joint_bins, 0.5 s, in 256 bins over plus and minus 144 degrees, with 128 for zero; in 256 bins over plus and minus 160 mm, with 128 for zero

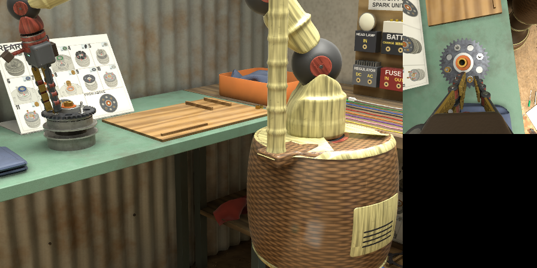R joints -54 36 20 56 -12 77 146, 490 543 970, 9 -23 -97, -100 -3 -8, 21. Torso joints 152. Base. Camera -975 1071 1306, 79 -55 -27, -57 -82 -1

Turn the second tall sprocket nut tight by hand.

128 128 127 129 128 128 75 40 128 128 128 128
